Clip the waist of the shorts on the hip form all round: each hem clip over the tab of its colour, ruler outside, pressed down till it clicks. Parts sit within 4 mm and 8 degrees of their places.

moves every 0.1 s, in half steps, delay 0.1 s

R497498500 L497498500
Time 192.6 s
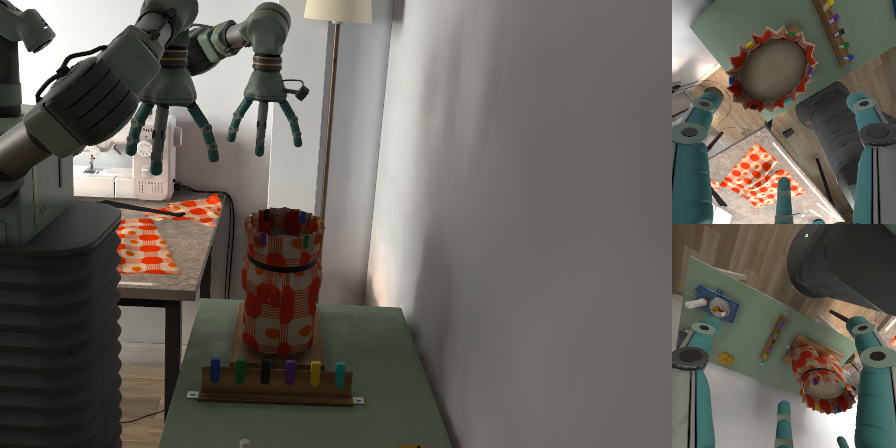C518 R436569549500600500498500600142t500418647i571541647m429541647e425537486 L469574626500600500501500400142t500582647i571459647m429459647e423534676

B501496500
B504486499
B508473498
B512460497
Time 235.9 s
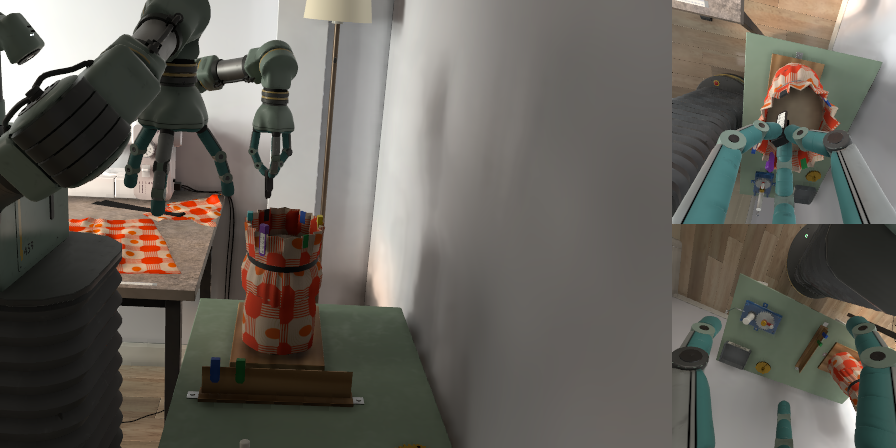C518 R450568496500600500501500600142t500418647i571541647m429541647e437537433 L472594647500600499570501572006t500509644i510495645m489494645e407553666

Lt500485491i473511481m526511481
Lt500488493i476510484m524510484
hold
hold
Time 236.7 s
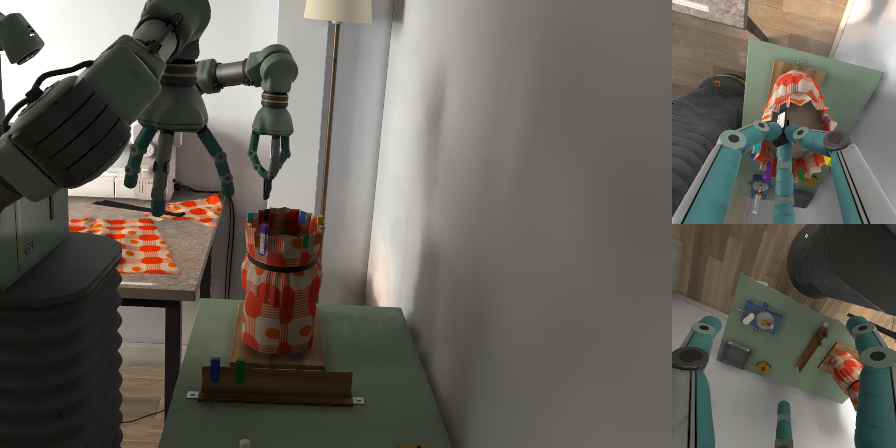C518 R450568496500600500501500600142t500418647i571541647m429541647e437537433 L472597649498600497569504573006t500509644i511495646m489494645e406555667

L498540496
L501532493
L501530493
L500532494
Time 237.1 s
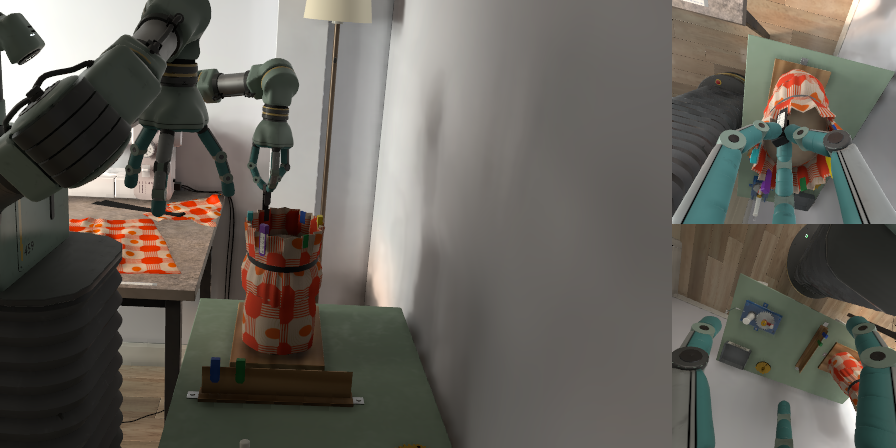C518 R450568496500600500501500600142t500418647i571541647m429541647e437537433 L472605649497600496569505572006t500509644i511495646m489494645e406559668

L497538497
L496542499e500514503
L497538500t500488493i475509483m525509484
L497530500
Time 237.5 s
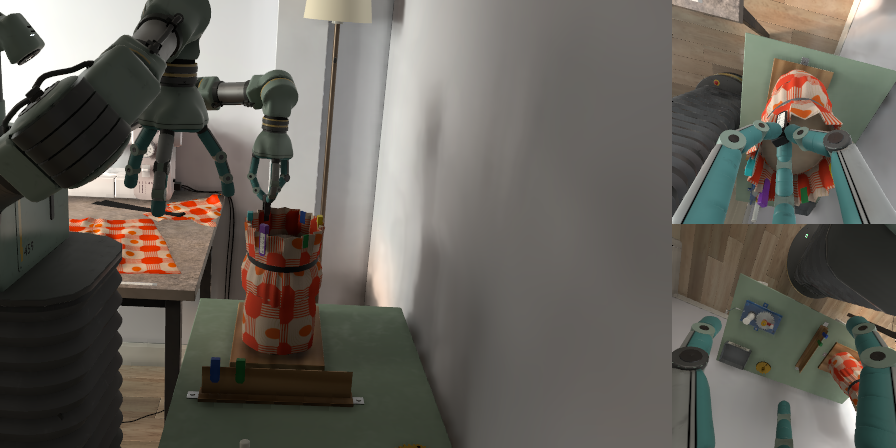C518 R450569496499600500501500600142t500418647i571541647m429541647e437537433 L472611649497600496569505572007t500509644i511494646m489494645e406562669

L497522497
L497518497
L497516497
L497520497t500486492i472511480m528511481
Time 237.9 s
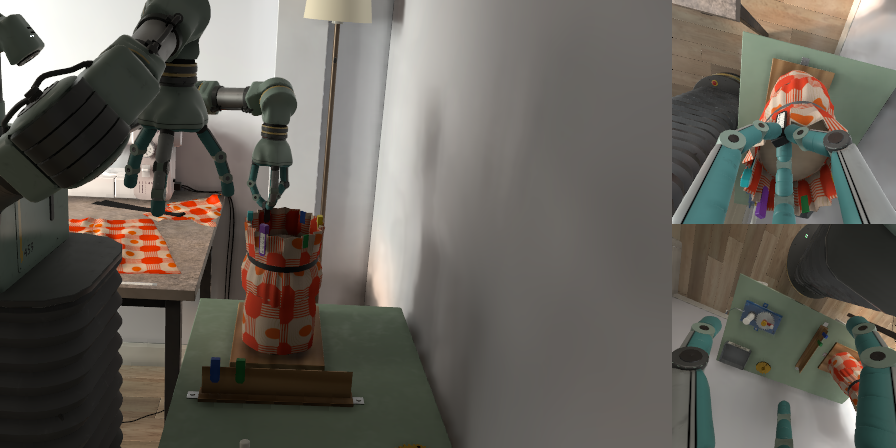C518 R450568496500600500501500600142t500418647i571541647m429541647e437537433 L472614649497600496569505572006t500509644i511494645m489494645e406563669

Lt500483490i469513477m530513477
L496516499t500480488i466515473m533514474
L496508499t500478485i469517474m531517475
L496500499
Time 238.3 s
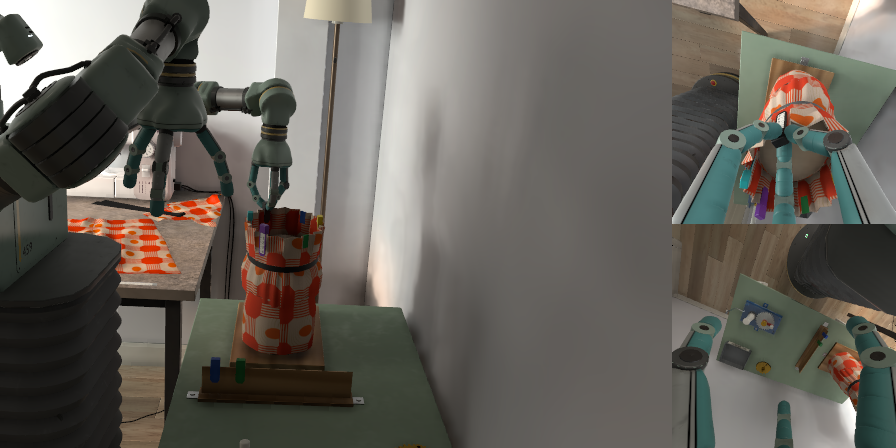C518 R450568496500600500501500600142t500418647i571541647m429541647e437537433 L472614649498600496569505573006t500509644i511495645m489494645e406563669

L496496499
L496492499
hold
hold
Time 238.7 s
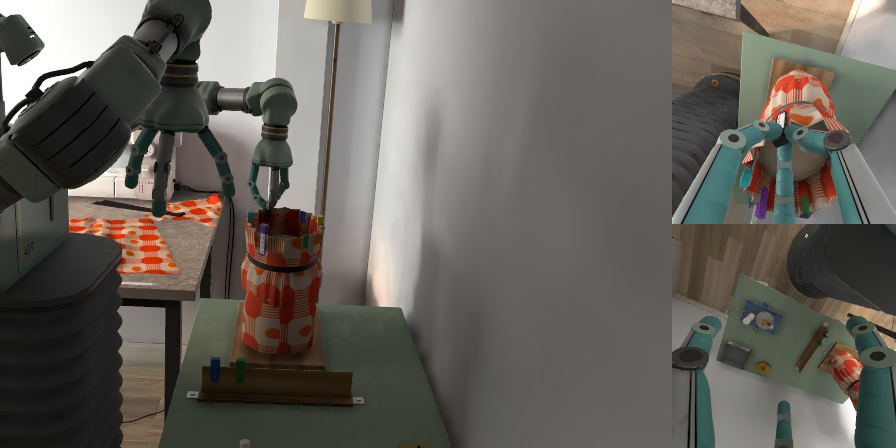C518 R450569496499600500501500600142t500418647i571541647m429541647e437537433 L472614649497600496569505572006t500509644i510495645m489495645e406563669

Lt500483490i474513481m526514481
Lt500484491i475513483m525513483
Lt500482488i473514479m528514479
Lt500479486i470516476m530516476
Lt500483489i475513482m525513482
Lt500494497i491505495m509505495
L497496497t500501500i501500500m499500500
Lt500502500i502499500m498499500
L498492496t500503500i503498500m498498500
L496470480506504497500t500504500i503498500m497498500
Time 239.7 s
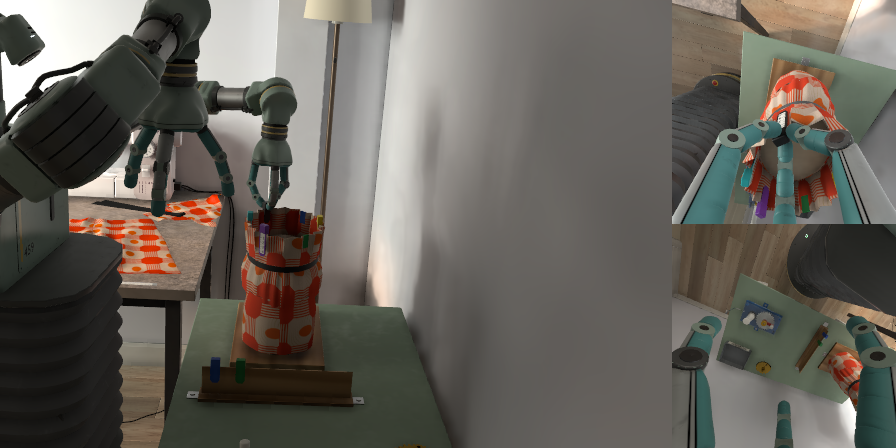C518 R450568496500600500501500600142t500418647i571541647m429541647e437537433 L472614649497600496569505573011t500512645i513495646m486494646e406563669

L496446456508508494500t500508501i506496500m495495500
L497440411510516492500t500507501i505496500
L495452369505522494500t500506501i503496501m497497501
L493472338503528497500t500503501
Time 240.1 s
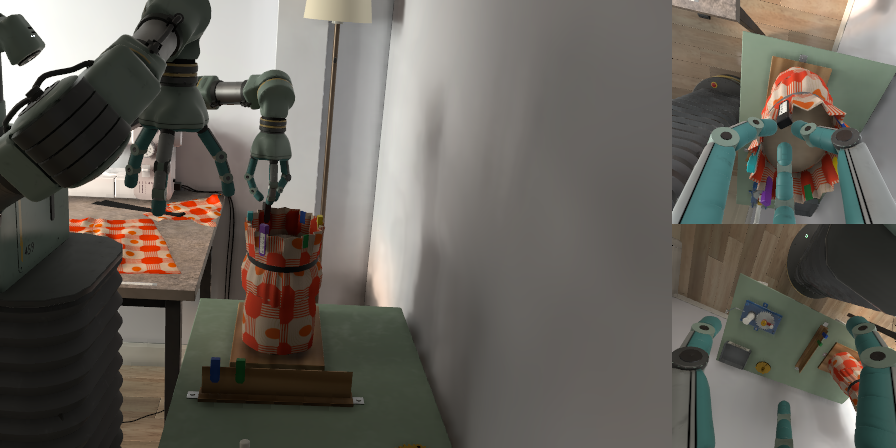C518 R450568496500600500501500600142t500418647i571541647m429541647e437537433 L472607641500600499572501569024t500520646i518491646m482490646e408559667

L492486323500530500500
L491496319500532500500
L492500318499532501500e593468427
L492506318499532501500
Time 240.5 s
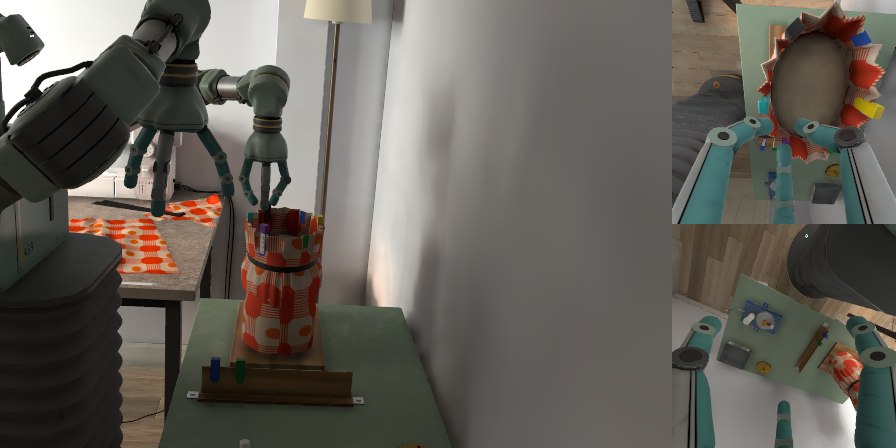C518 R450569496499600500501500600142t500418647i571541647m429541647e437537433 L472605617500600501581499558028t500522647i519489647m481489647e417555661

L492512318499532501500
L491528322497532500500
L491548328499532499500
L492580347499532499500
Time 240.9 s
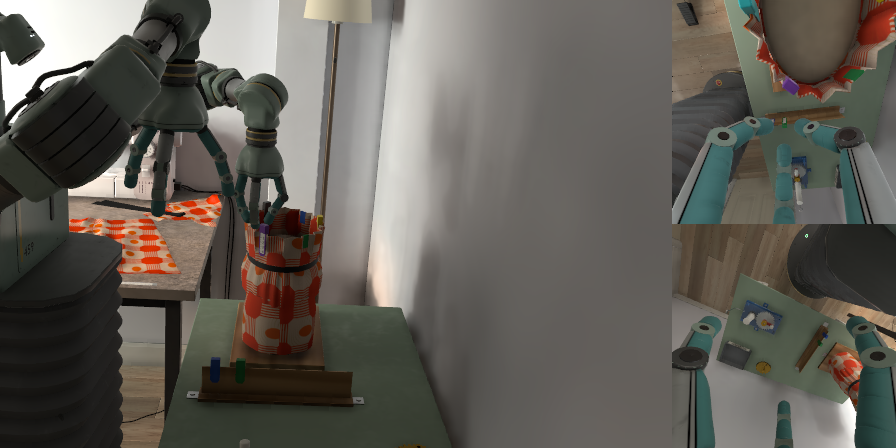C518 R450568496500600500501500600142t500418647i571541647m429541647e437537433 L471607589500600501590500543028t500522647i519489647m481489647e433551647

L493608367499532499500
L493636397497532500500
L493654421497532500500
L495666449497532500500
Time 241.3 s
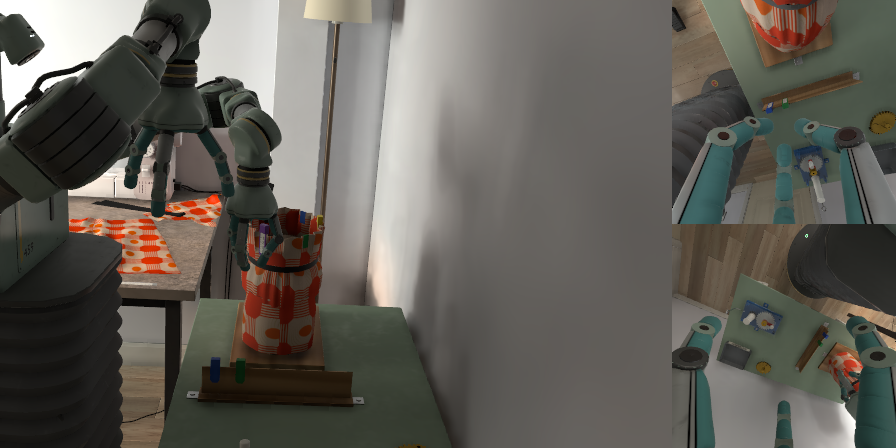C518 R450569496500600500501500600142t500418647i571541647m429541647e437537433 L471625565500600501597500524028t500522647i519489647m481489647e450562630

L496668469500530500500
L496650483499524499500
L495624493
L496580499
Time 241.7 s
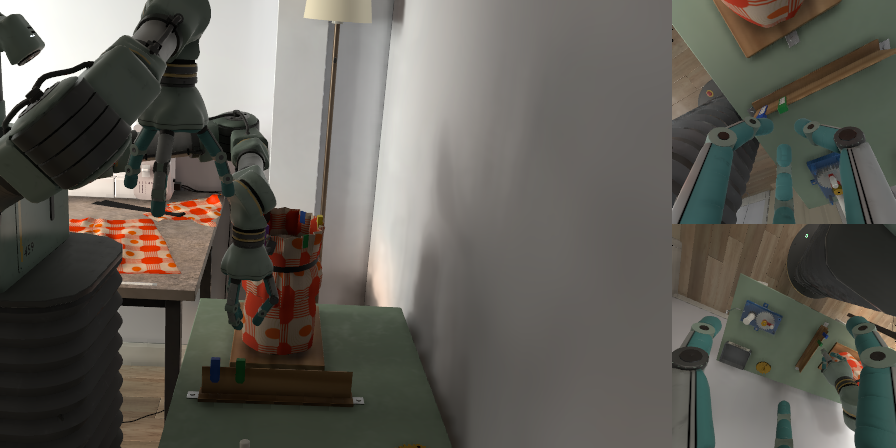C518 R450569496500600500501500600142t500418647i571541647m429541647e437537433 L471648560500600501599500510028t500522647i519489647m481489647e454574626

L497542500
L497514500500502500500
hold
hold
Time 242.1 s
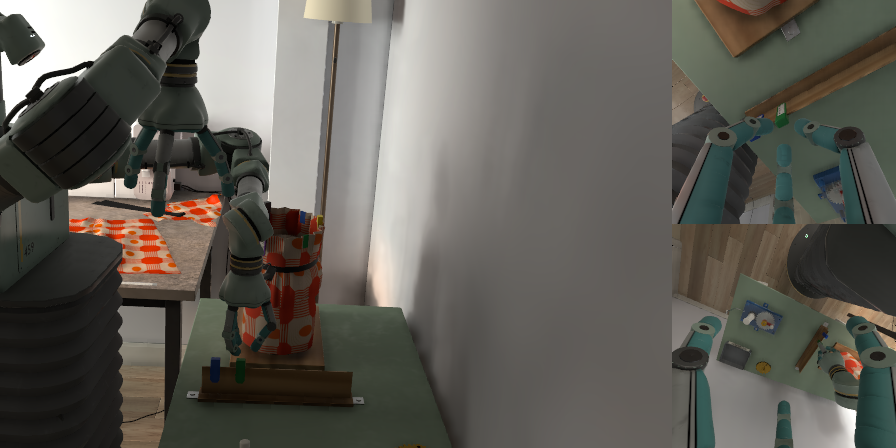C518 R450568496500600500501500600142t500418647i571541647m429541647e437537433 L471659559500600500600500507028t500522647i519489647m481489647e455581625

hold
L499516501
L500534503500498500500t500499499i498501499m501501499
L500544503t500495498i494504497m506503497
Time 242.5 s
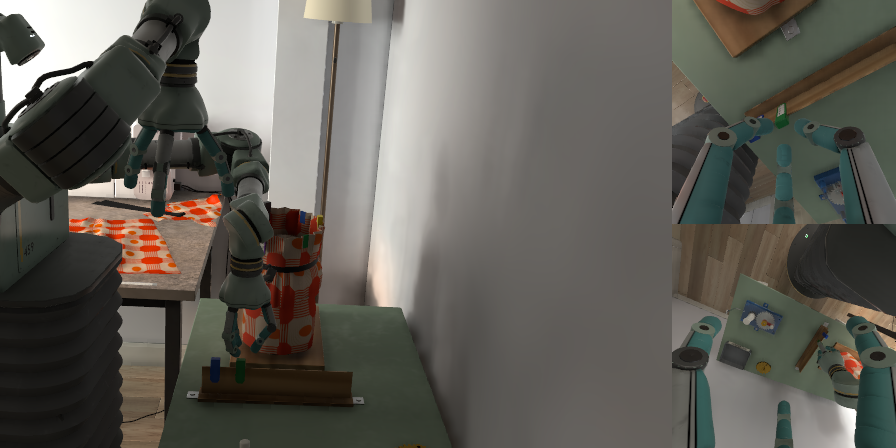C518 R450569496500600500501500600142t500418647i571541647m429541647e437537433 L471660560500600500600500507028t500522647i519489647m481489647e455581625

L501542501t500496500i496502500m503502500
L500528500t500497501i497502501m503501501
L497518500t500497501i498501501m502501501
Lt500496500i496502500m504502500
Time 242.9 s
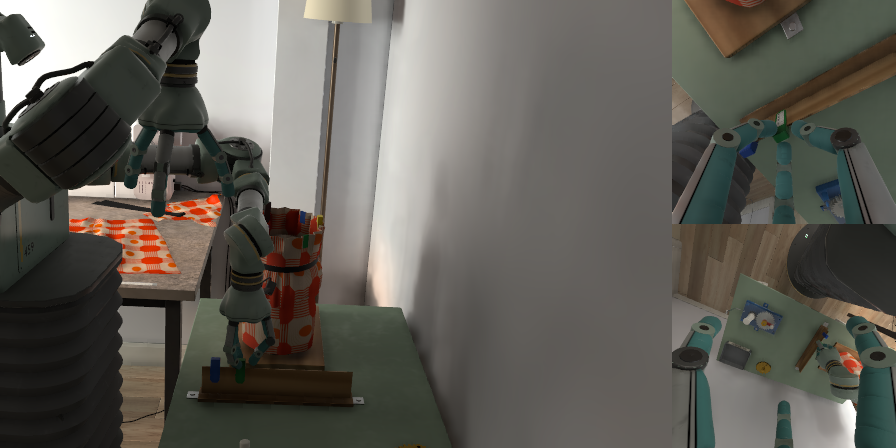C518 R450569496499600500501500600142t500418647i571541647m429541647e437537433 L471667560500600500600500508019t500518647i515492647m485491647e455586625

Lt500495500i495503500m504502500
Lt500495500m504502500
Lt500495500i500500499m499500500
Lt500495497i492504495m507504496
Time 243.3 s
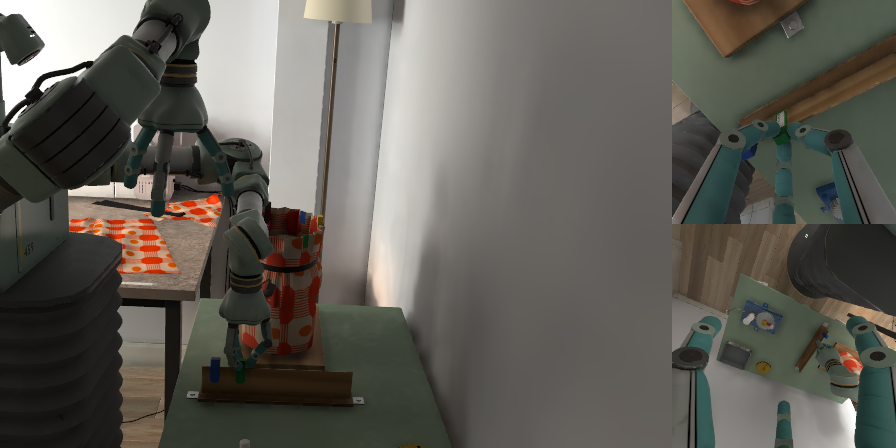C518 R450568496500600500501500600142t500418647i571541647m429541647e437537433 L471667560500600500600500508012t500513647i513493648m487493647e455586625

Lt500488493i481510488m518510489
Lt500482488i473515481m526515481
Lt500482488i473515480m527514480
L497492500t500481488i472514479m528514479
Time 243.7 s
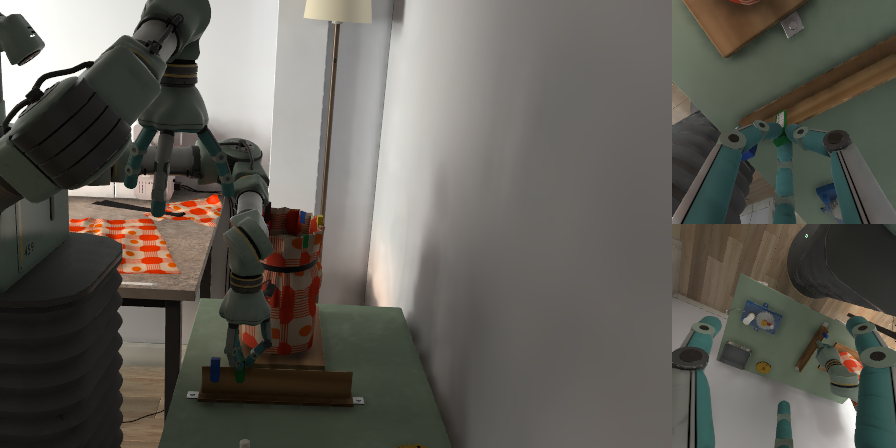C518 R450569496499600500501500600142t500418647i571541647m429541647e437537433 L471667560500600500600500508006t500510645i511495645m489495645e455586625

L497466500t500481488m528514479
L500434500t500483490i474513481m526513481
L500402500499508499500t500487493i478510486m522510486
L499384499500518500500e494414503
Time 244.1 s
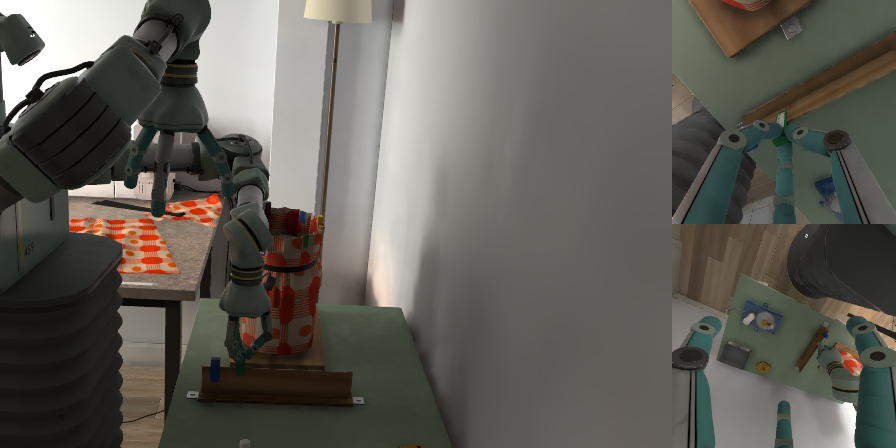C518 R450569496499600500501500600142t500418647i571541647m429541647e437537433 L471660560500600500600500507006t500510645i511495645m489495645e455582626

L497372500500544500500e492406500
L497366503500568500500m522509486e486398501
L499364504500584500500
L500364508500592500500
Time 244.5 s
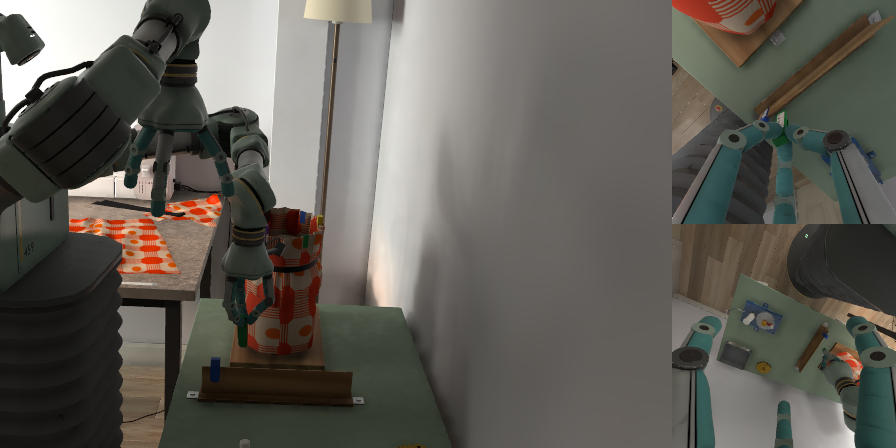C518 R450568496499600500501500600142t500418647i571541647m429541647e437537433 L471639560500600500597500477007t500510645i511495646m489495646e453566627

L504364514500596500500
L508366521500598500500i477510485m523510485
L514368529500598500500
L517372537500598500500t500484491i475511483m526511483
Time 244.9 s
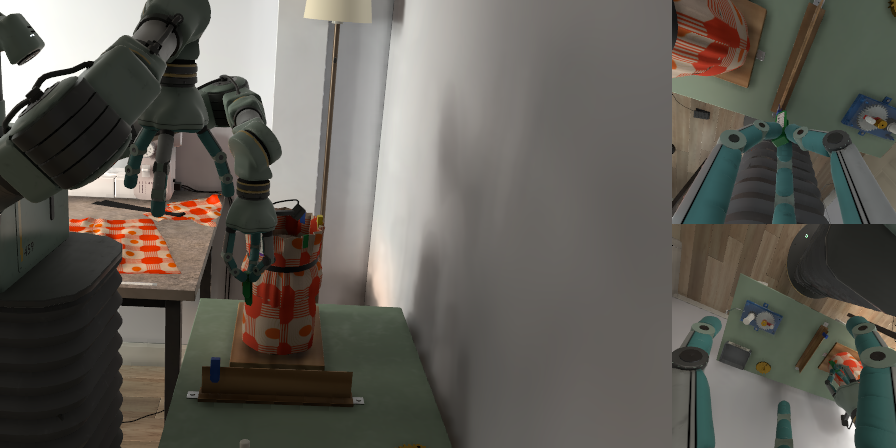C518 R450569496500600500501500600142t500418647i571541647m429541647e437537433 L472619563500600500573500432007t500510645i511495646m489495646e447551628

L524378551500598500500t500482489i472513480m528512480
L529386564500600500500t500482488i471513479m529513478
L538402580500600500500
L544418591501600499500t500483489
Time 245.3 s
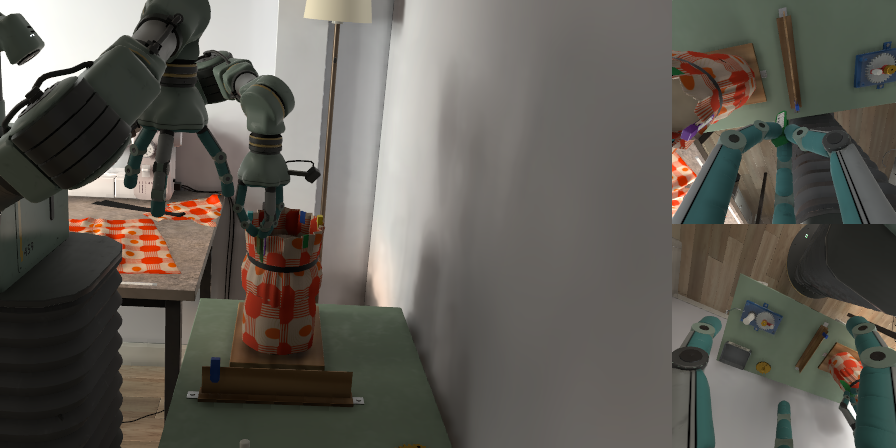C518 R450569496500600500501500600142t500418647i571541647m429541647e437537433 L477601572500600499528499404006t500509644i511495646m489494645e440541632

L552440604501598499500
L557460610501598499500t500482489i470514478m530513477
L560478616501598499500
L560490616501598499500
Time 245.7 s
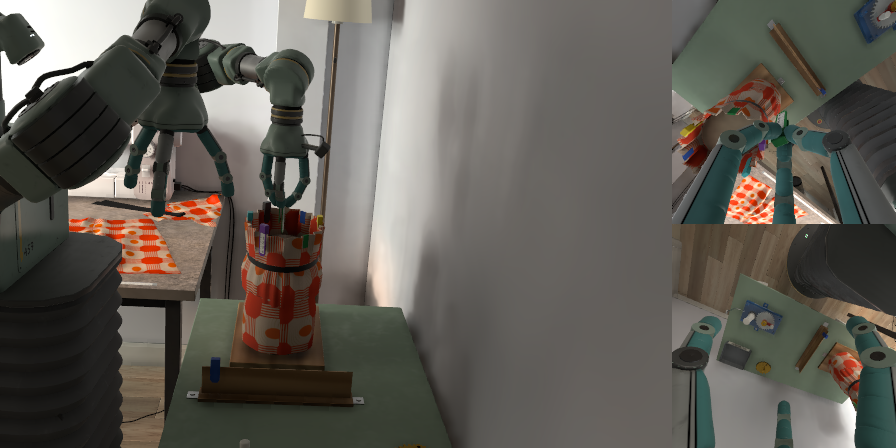C518 R450569496500600500501500600142t500418647i571541647m429541647e437537433 L485593586500600499482499402006t500509644i511495646m489494645e435538636

L554500608503592500500
L546504593503580500500
L530504562501556499500
L516502533t500485491i473511481m528511480
